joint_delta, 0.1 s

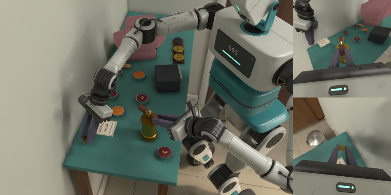R joints 90 12 -94 50 -99 64 28, 714 -90 88, 42 10 -90, 23 -97 0, 26. L joints 41 42 -44 119 -102 54 -17, 455 -1 143, 27 -82 -50, -95 -31 0, 19. Torso joints 318. Base. Camera 859 625 1025, -34 -61 -72, -88 48 1

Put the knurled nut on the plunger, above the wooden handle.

R535556512639513533507474 L500500500500500500500481 B500500500
